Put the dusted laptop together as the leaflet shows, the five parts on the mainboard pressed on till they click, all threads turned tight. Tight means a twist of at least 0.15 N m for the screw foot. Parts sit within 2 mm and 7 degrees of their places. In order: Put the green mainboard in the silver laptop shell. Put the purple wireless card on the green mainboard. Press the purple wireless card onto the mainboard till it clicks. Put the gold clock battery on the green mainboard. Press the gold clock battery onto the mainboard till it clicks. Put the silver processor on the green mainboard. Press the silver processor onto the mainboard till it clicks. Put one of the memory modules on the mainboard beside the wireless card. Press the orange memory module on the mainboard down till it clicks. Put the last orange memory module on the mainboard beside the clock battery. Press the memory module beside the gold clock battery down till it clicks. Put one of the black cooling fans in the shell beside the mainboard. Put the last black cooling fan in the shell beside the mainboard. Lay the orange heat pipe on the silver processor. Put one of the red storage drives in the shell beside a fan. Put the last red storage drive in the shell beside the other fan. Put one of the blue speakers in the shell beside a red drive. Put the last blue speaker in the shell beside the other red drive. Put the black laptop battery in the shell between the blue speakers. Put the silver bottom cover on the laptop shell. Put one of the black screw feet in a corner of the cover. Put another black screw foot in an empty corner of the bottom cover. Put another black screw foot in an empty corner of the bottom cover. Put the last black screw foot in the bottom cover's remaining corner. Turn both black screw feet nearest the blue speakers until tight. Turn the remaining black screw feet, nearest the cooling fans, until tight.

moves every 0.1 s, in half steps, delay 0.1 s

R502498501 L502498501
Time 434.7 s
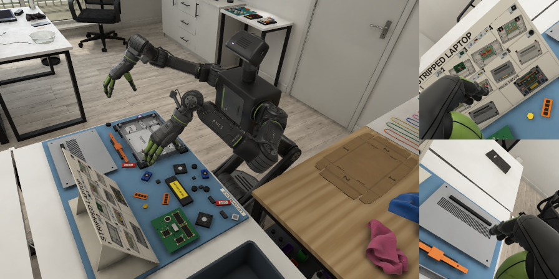C539 R418661529500600499415500447096t515488623i521606624m504606625r487607622l472604602e449655606 L475666437500600500585500553096t515512623i521394624m504394625r487393622l472396602e559654427

R505502513500496500500
R510506535500492500500
R515512562500486500500
R521516590500480500500
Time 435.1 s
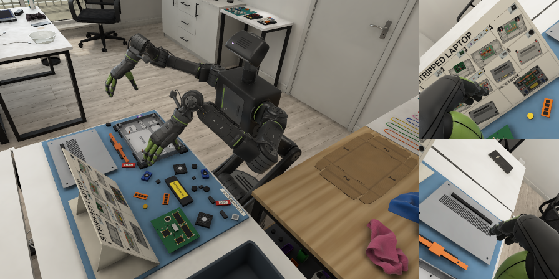C539 R420662534500600500418500443096t515488623i521606624m504606625r487607622l472604602e450656609 L475666437500600500585500553096t515512623i521394624m504394625r487393622l472396602e559654427

R525522609500474500500
R527524617500472498500
R528526619500472498500
R528526619500472498500
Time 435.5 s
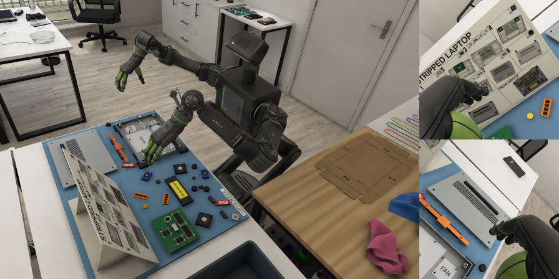C539 R425668561500600499432500427096t515488623i521606624m504606625r487607622l472604602e461664638 L475666438500600500585500553096t515512623i521394624m504394625r487393622l472396602e559654427

R528524619500472500500
R528524619500472500500
R528524621502472500500
R528526621502470500500
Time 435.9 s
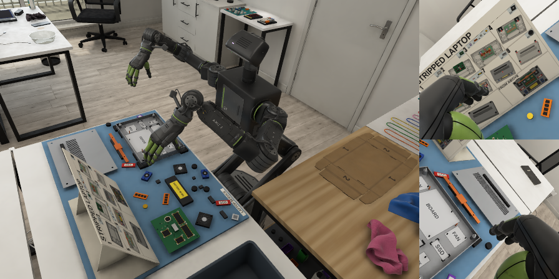C539 R431674584500600499447499415096t515488623i521606624m504606625r487607622l472604602e476666654 L475666438500600500585500553096t515512623i521394624m504394625r487393622l472396602e559654427

R524524613500472498500e590496553
R523520606500476500500e574500536
R520516584500480500500e553502523
R516512558502484500500 L501498498
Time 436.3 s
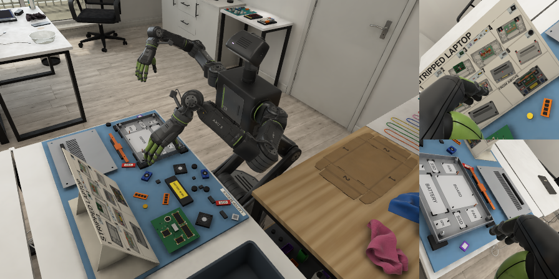C539 R436679608500600499464499407096t515488623i521606624m504606625r487607622l472604602e496665666 L475666438500600500585500553096t515512623i521394624m504394625r487393622l472396602e559655427

R507506531
R503502512502496500500
hold
R501498498500500500500
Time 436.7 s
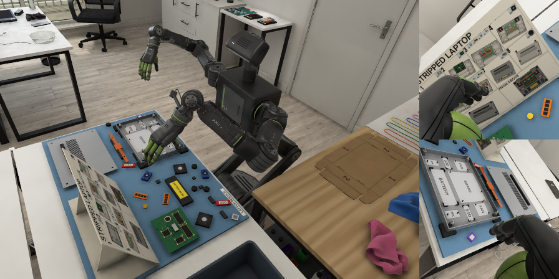C539 R437681614500600500470500405096t515488623i521606624m504606625r487607622l472604602e501665668 L475665438500600500585500553096t515512623i521394624m504394625r487393622l472396602e559654427

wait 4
R501496498
hold
R501496498
hold
hold
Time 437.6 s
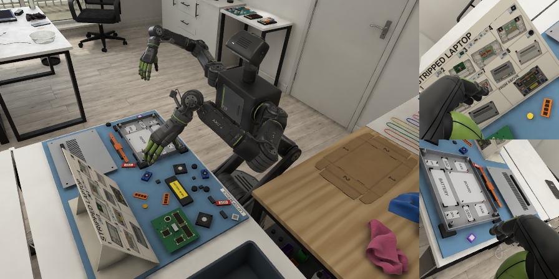C539 R437680614500600500470500405096t515488623i521606624m504606625r487607622l472604602e501665668 L475665438500600500585500553096t515512623i521394624m504394625r487393622l472396602e559654427

B500500498
B501502489
B502504473
B504506455
B505508443
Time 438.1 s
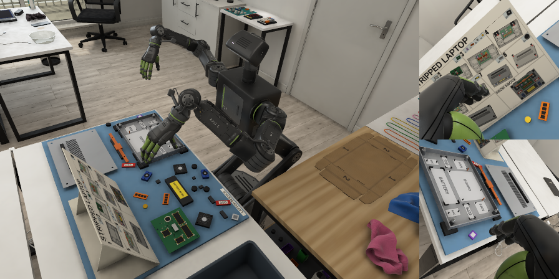C539 R440680617500600500466500406096t515488623i521606624m504606625r487607622l472604602e505665669 L471665440500600500587500550096t515512623i521394624m504394625r487393622l472396602e555654426

R502498500 B505509436
B505509436
B505509442
B504507454
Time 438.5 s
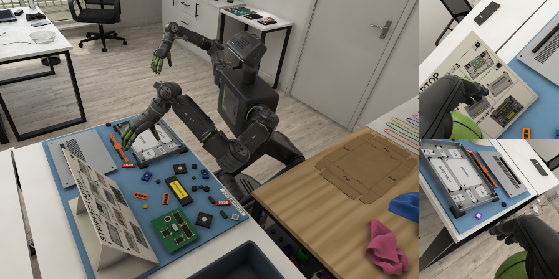C539 R456680637500600500448500415096t515488623i521606624m504606625r487607622l472604602e533665674 L450665457500600500595500531096t515512623i521394624m504394625r487393622l472396602e526654426

B502504470
B501501487
hold
hold
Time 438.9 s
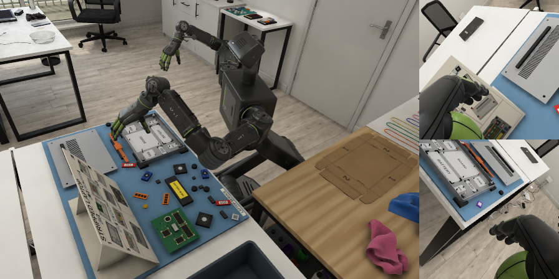C539 R463680643500600500441500419096t515488623i521606624m504606625r487607622l472604602e540665675 L443666464500600500597500524096t515512623i521394624m504394625r487393622l472396602e519654427

hold
hold
hold
Li499500500m500507500r500502500
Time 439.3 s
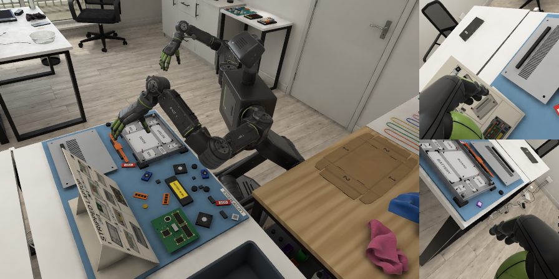C539 R462680643500600500441500419096t515488623i521606624m504606625r487607622l472604602e540665675 L443665464500600500597500524096t515512623i521394624m504394625r487393622l472396602e520654427

Li497500500m500533494r500520501l501508504
Li495500500m501556473r501552487l503537506
Li495500500m502552457r502563458l507561486
Lm502529460r502543447l506555457
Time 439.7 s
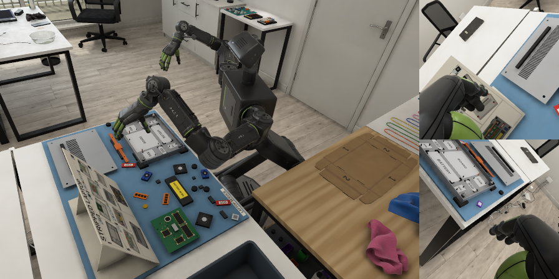C539 R462680643500600500441500419096t515488623i521606624m504606625r487607622l472604602e540665675 L443665464500600500597500524080t515512623i517395624m505440610r488431617l473419609e520654427

Lr502515460l505527453
Lm501502491r501502486
Lm500500494r500500498l500499493
Lm500500496r500500498l500500498
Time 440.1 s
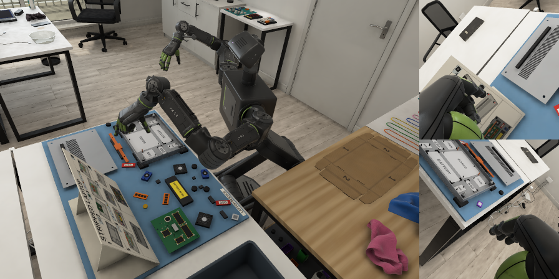C539 R462680643500600500441500419096t515488623i521606624m504606625r487607622l472604602e540665675 L443665464500600500597500524072t515512623i515395624m506457578r490460569l479461563e520654427

Lr500499496l500500498
Ll500500498
Lt500497501i500506501
L513508485500508500500t500488502i500517502
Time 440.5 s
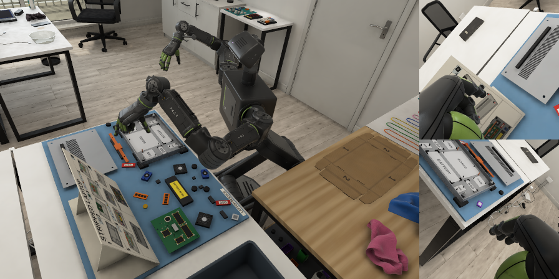C539 R462680643500600500441500419096t515488623i521606624m504606625r487607622l472604602e540665675 L443665464500600500597500524072t515512623i515395624m506457574r490460567l479461560e520654427

L527522465500518500500t500489501i500517501
L544538441500532500500t500487500i500513500
L560552422500544500500t500491500i500511500
L570560412502550500500t500489500i500513500
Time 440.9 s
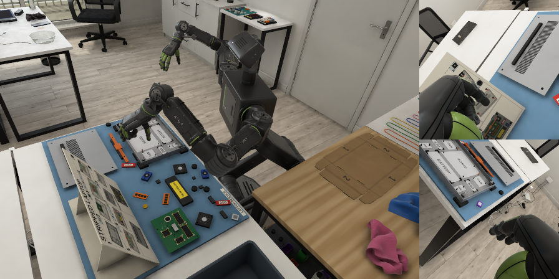C539 R462680643500600500441500419096t515488623i521606624m504606625r487607622l472604602e540665675 L448670457500600499599500511050t515500625i515413625m506457574r490460566l479461560e527659421

L573564407502554500500t500487500i500511500
L574566405500556500500i500505500
L574566405500556500500t500490500i500502500
L574566405500556500500t500499500i500505500m500500499
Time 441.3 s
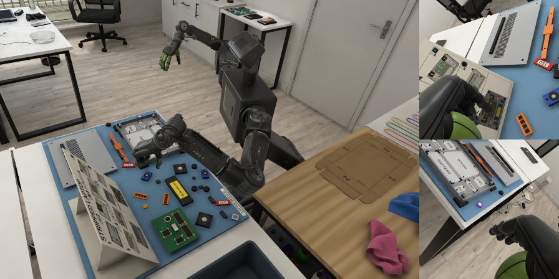C539 R463680643500600500441500419096t515488623i521606624m504606625r487607622l472604602e540665675 L463684437500600500596500472030t515486625i515425625m506457574r490460566l479461560e551669411

L572566405500556500500t500501500i500501500m500499500
L572566405500556498500t500497499i500504499m500499500
L571566407500556498500t501486498i501511498m500500498r500500498l500500498
L560574422500548500500t500497500i500501500m500501500r500500499l501500500
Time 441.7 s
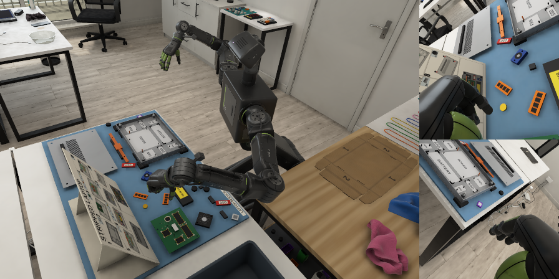C539 R463680643500600500441500419096t515488623i521606624m504606625r487607622l472604602e540665675 L479699417500600500577500436027t515484624i515427625m506456574r490460566l479461560e566672410

L544584441500536500500i500496501r500500501e506506501
L527576465498522499500i499492501r500500501l500500501
L511556485
L501532498
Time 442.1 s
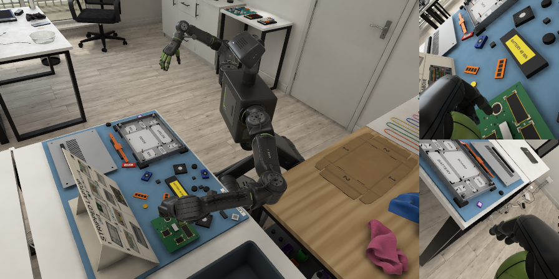C539 R463680643500600500441500419096t515488623i521606624m504606625r487607622l472604602e540665675 L489715403500600501557500418022t515480624i515428625m506457574r490460566l479461560e567674410

hold
L500500500500502500500
hold
L498500500500500500500
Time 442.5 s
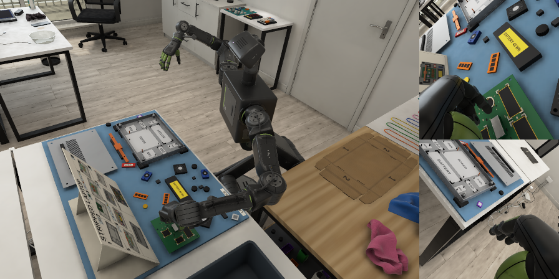C539 R463680643500600500441500419096t515488623i521606624m504606625r487607622l472604602e540665675 L490720403501600500555500417024t515480624i515426625m506457574r490460566l478461560e567675410

hold
hold
L496506501
L494516501499500502500
L494522501
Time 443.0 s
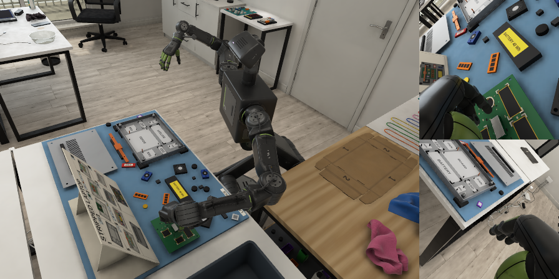C539 R463680643500600500441500419096t515488623i521606624m504606625r487607622l472604602e540665675 L489720403500600500555500417024t515480624i515426625m506457574r490460566l478461560e567675410

L496522499
L498514499
hold
hold
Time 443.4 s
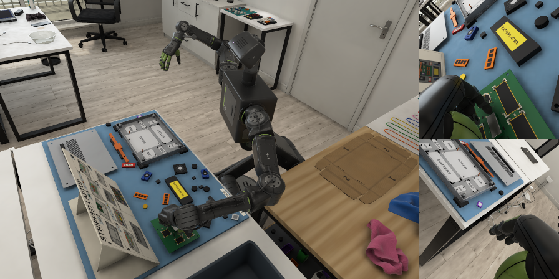C539 R463680643500600500441500419096t515488623i521606624m504606625r487607622l472604602e540665675 L488725403499600500555500417024t515480624i515426625m506457574r490460566l478461560e567676410

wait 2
Lt500494500i500505500
hold
Lt500494500
Lt500495500i500505500
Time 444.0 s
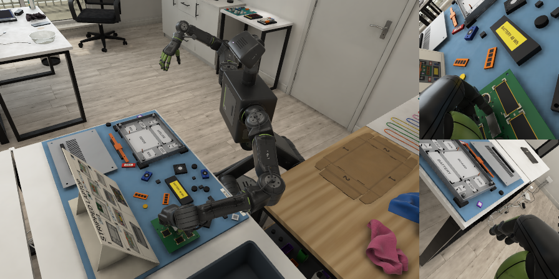C539 R463680643500600500441500419096t515488623i521606624m504606625r487607622l472604602e540665675 L488725403499600499555500417019t515476624i515429625m506457574r490460566l478461560e567676410

Lt500500499i500501500
Lt500493498i501508498m500499499r500500499l500500499
Lt501485496i502516496m500500497r500500497l501500497
Lt502477493i503522493
L498496500m500500497r500500497l501499497
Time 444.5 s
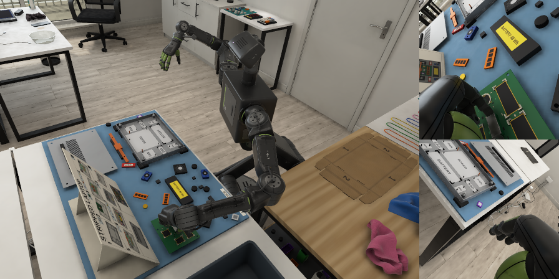C539 R463680643500600500441500419096t515488623i521606624m504606625r487607622l472604602e540665675 L488725403499600499555500417015t515474624i515432625m506457573r490460565l478461559e567676410

L498488500t502477493i503521493m500500497r500500497l501499497
L500476500m500500497r500500497
L500466502m500500497r500500497l500500498
L499456502t502478493m500500497r500500497l500500498
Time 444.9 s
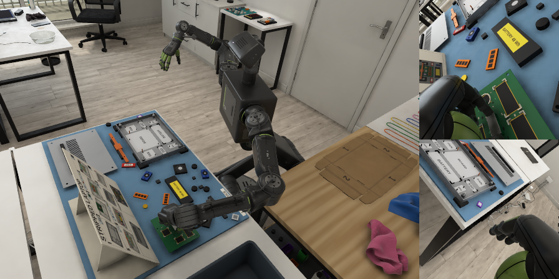C539 R463680643500600500441500419096t515488623i521606624m504606625r487607622l472604602e540665675 L488722403499600499555500417014t515473624i515432625m507457569r490460561l479460555e567675410

L499442502
L495438514m500500497r500499497l500499498
L482444539
L471460562
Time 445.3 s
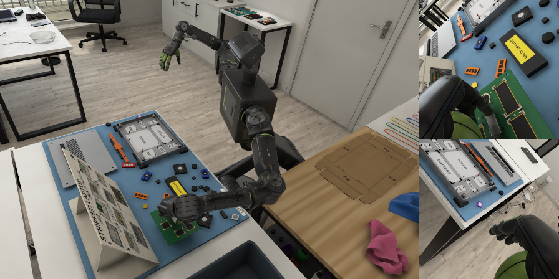C539 R463680643500600500441500419096t515488623i521606624m504606625r487607622l472604602e540665675 L487710405499600499556500417014t515473624i515432625m507457565r490459558l479460552e566673410

L465478580m500499498r499499499l500499499
L461492587
L460500592
L460500592m500499500r500498499e474502502
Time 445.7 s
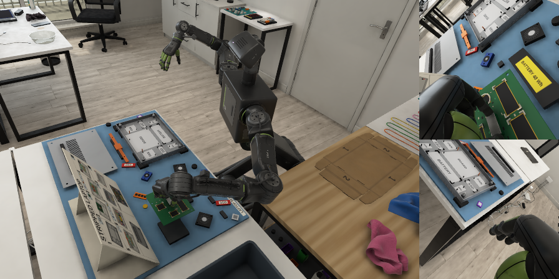C539 R463680643500600500441500419096t515488623i521606624m504606625r487607622l472604602e540665675 L481706420500600499555499417014t515473624i515432625m507456563r490459556l478459551e563674410

L460498592502500501500
L462498591
L462500591
L460500592
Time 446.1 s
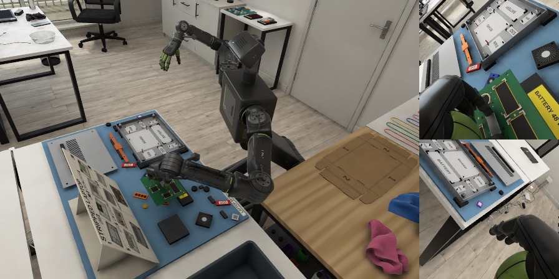C539 R463680643500600500441500419096t515488623i521606624m504606625r487607622l472604602e540665675 L473706441499600500555500417015t515473624i515432625m507455563r490457556l478458551e556675411

L460498592
L461498589
L461498589e437502521
L462498591e438496523
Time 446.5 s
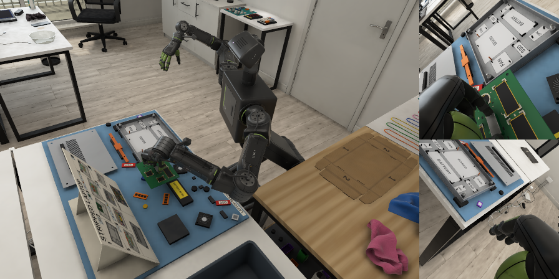C539 R463680643500600500441500419096t515488623i521606624m504606625r487607622l472604602e540665675 L463706463499600500555500417015t515473624i515432625m507455563r490457556l478458551e540678415

L462498591e437500527
L461498589
L461498589
L461498589
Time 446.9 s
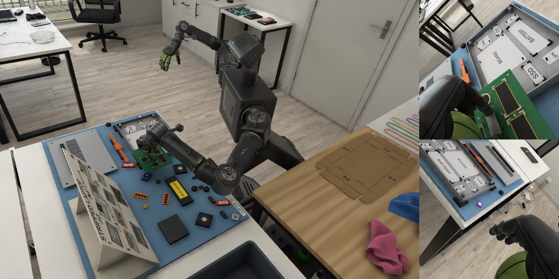C539 R463680643500600500441500419096t515488623i521606624m504606625r487607622l472604602e540665675 L456706481500600500555500417015t515473624i515432625m507455563r490457556l478458551e529678421

L462498591
L462498591
L463498589e439490555
L463498589
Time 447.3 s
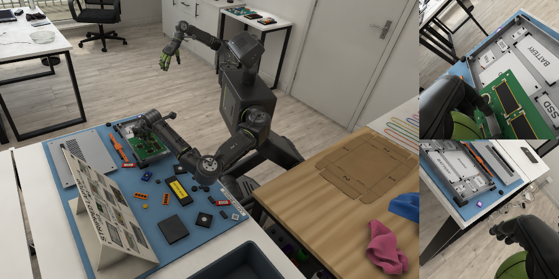C539 R462680643500600500441500419096t515488623i521606624m504606625r487607622l472604602e540665675 L447706504500600500555500417015t515473624i515432625m507455563r490457556l478458551e510677435

L463498589
L464506584
L470520573502500501500
L478536554
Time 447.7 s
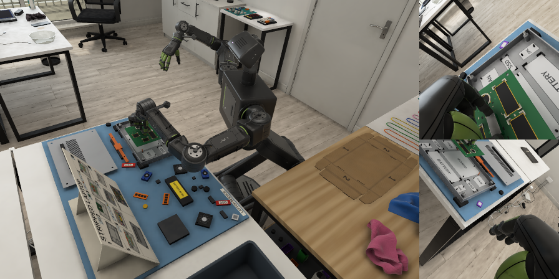C539 R462680643500600500441500419096t515488623i521606624m504606625r487607622l472604602e540665675 L440707521500600500555500417015t515473624i515432625m507455563r490457556l478458551e502676446

L488546529
L496544511
L500532502
L502518500
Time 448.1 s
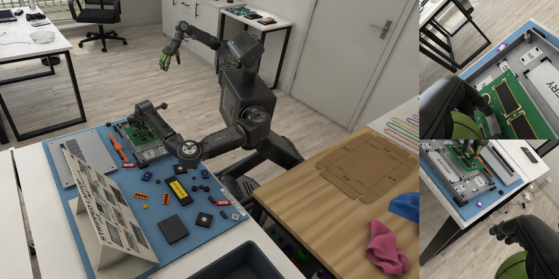C539 R462680643500600500441500419096t515488623i521606624m504606625r487607622l472604602e540665675 L436716529500600500555501417015t515473624i515432625m507455563r490457556l478458551e499681452

L502506500
hold
hold
hold
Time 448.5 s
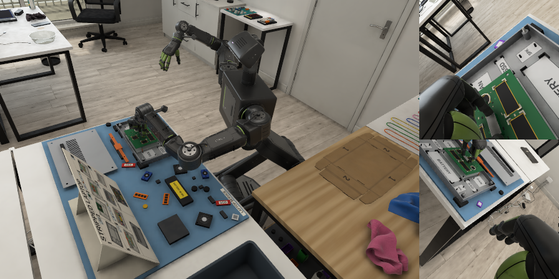C539 R462680643500600500441500419096t515488623i521606624m504606625r487607622l472604602e540665675 L436719529499600501555501417015t515473624i515432625m507455563r490457556l478458551e499683452

hold
L501496498
L501494498
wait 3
L505506495
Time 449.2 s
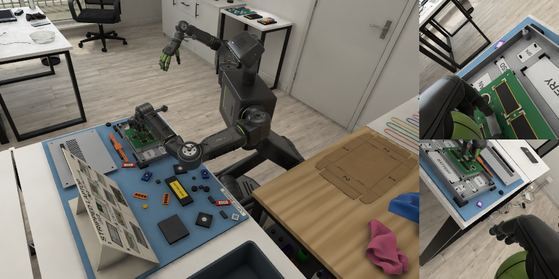C539 R462680643500600500441500419096t515488623i521606624m504606625r487607622l472604602e540665675 L436718529499600501555501417015t515473624i515432625m507455563r490457556l478458551e499683452

L506512492498502500500
L505516495
L501512498
L502506500e498494500
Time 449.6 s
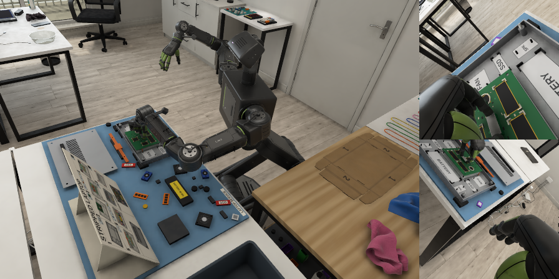C539 R462680643500600500441500419096t515488623i521606624m504606625r487607622l472604602e540665675 L437721528499600500555500416015t515473624i515432625m507455563r490457556l478458551e499684452

L502500500e498492500
hold
hold
L500498500500498500500
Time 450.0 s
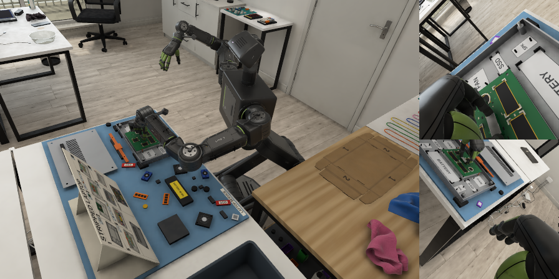C539 R462680643500600500441500419096t515488623i521606624m504606625r487607622l472604602e540664675 L437722528499600500555500416015t515473624i515432625m507455563r490457556l478458551e499683451

hold
hold
hold
L501504498501500498500
L501508498
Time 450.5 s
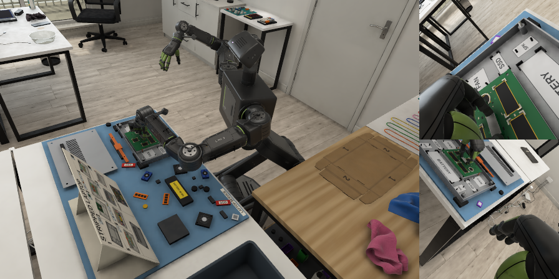C539 R462680643500600500441500419096t515488623i521606624m504606625r487607622l472604602e540665675 L437722529499600500555500417015t515473624i515432625m507455563r490457556l478458551e499683452

L501512498
L502510500
L502506500
hold
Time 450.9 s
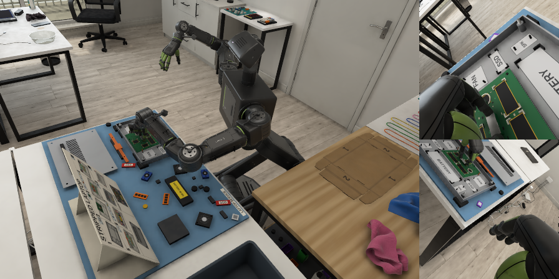C539 R462680643500600500441500419096t515488623i521606624m504606625r487607622l472604602e540665675 L437724528500600500555500417015t515473624i515432625m507455563r490457556l478458551e500685452

hold
Lt501489497i502511497
Lt500499500i500500501
Lt500502500i500498500
Lt500503500i500497500
Lt500502500
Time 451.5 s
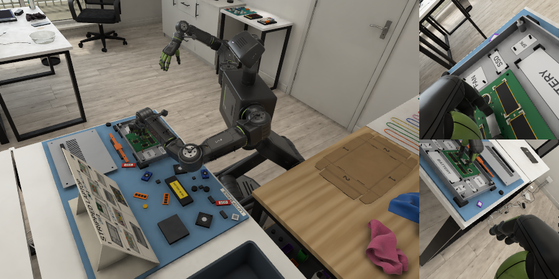C539 R463680643500600500441500419096t515488623i521606624m504606625r487607622l472604602e540665675 L437724529500600500555500417017t515475624i515430625m507455563r490457556l478458551e500685452

L501504498
L501500498
L501490498
L501482498
L501478498t500502500m500501504r500501502l500501501
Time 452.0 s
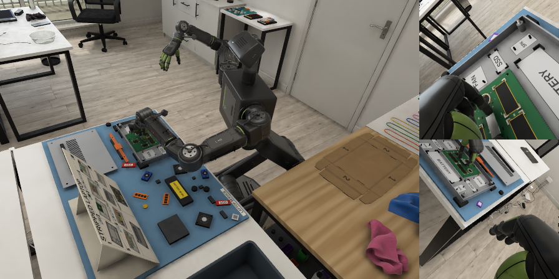C539 R462680643500600500441500419096t515488623i521606624m504606625r487607622l472604602e540665675 L437724528500600500555500417019t515476624i515429625m507455563r490457556l478458551e499684452

L501482498m500502507r500502506l500502505
L502490500m500502508r500501504l500501504
Lm500500506r500503504l500501503
Lm500500504r500502504l501502503
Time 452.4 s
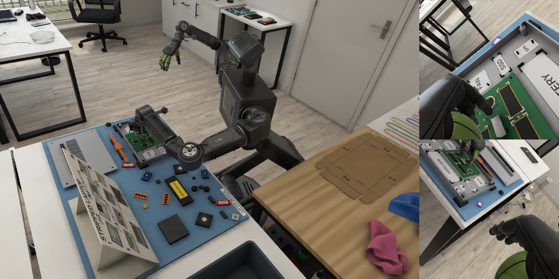C539 R462680643500600500441500419096t515488623i521606624m504606625r487607622l472604602e540665675 L437721528500600500555500417020t515478624i515429625m507457569r490459560l478460555e499683452

Ll501501503
Lt501496500i500504500m500500502r500499504l501500504
hold
Lt500496500i500504500
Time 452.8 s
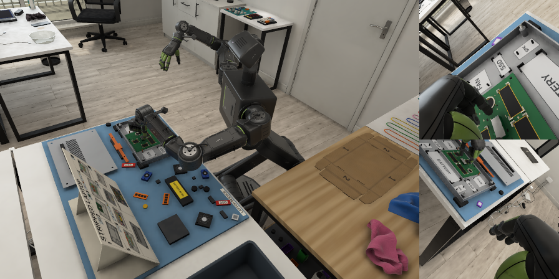C539 R462680643500600500441500419096t515488623i521606624m504606625r487607622l472604602e540665675 L437721529500600500555500417019t515477624i515429625m507457573r490460564l479461558e499683452

Lt500497500i500504500
Lt500497500i500504500
Li500504500
Lt500497500i500504500
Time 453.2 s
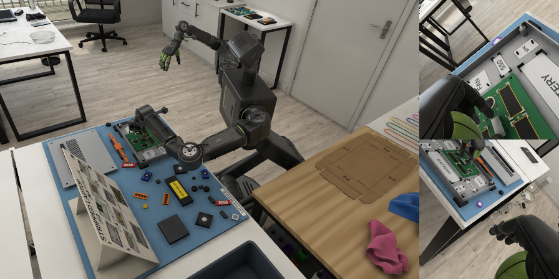C539 R462680643500600500441500419096t515488623i521606624m504606625r487607622l472604602e540665675 L437721529500600500555500417012t515473624i515434625m507457574r490459566l479461560e499683452

Lt500497500i500504500
Lt499497500i500504500
Lt500497500i501505500
Lt500497500i501505500
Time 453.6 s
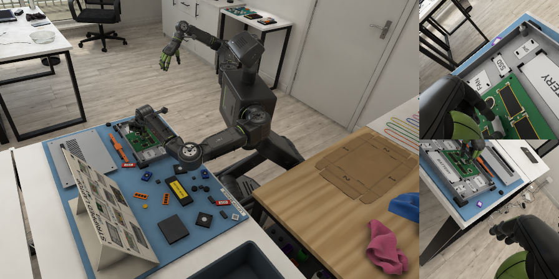C539 R462680643500600500441500419096t515488623i521606624m504606625r487607622l472604602e540665675 L437721529500600500555500417007t515469624i515439625m507457574r490459566l479461560e499683452

Lt500497500i500505500
Lt500497500i500505500
Lt500497500i501505500
Lt500501500
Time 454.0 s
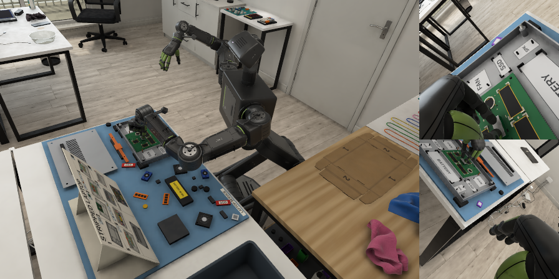C539 R462680643500600500441500419096t515488623i521606624m504606625r487607622l472604602e540665675 L437721529500600500555500417000t515466624i516445626m507457574r490459566l479461560e499683452

Lt500494498i501507497m500500499r500500499l500500499
Lt500496501i500502500m499500500r500501500l500501500
Lt500497501l500501500
Lt500497501m500500501r500500501l500500501
